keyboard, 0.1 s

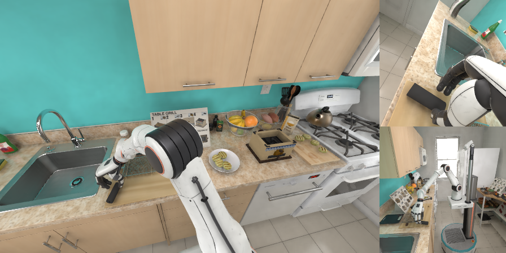R -409 702 438, 1 100 0, -100 1 5, 44, tips 21 35 176, 33 99 178, 9 101 177, -14 57 92, -30 56 83. Base. Camera 760, 0 58 81, 100 0 0

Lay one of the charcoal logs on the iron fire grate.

> f7 x2 thumb 0 -6 1 index 0 4 1 middle 0 2 1 ring 0 0 2 little 0 0 2
